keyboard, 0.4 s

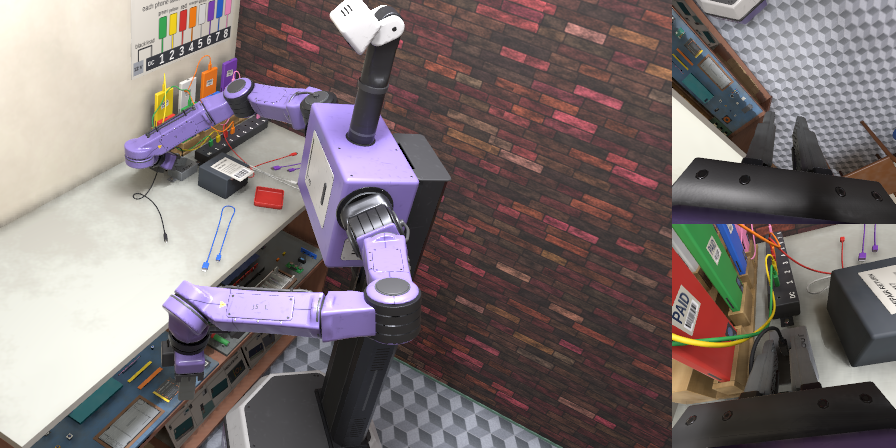R -287 1159 1772, 42 50 76, 87 1 -49, 18. L -96 1016 794, 0 100 0, 24 0 -97, 24. Base. Camera 1215, 11 59 80, 98 -18 0

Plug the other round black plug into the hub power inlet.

R> a6 r10 s20 k2 q1 l1
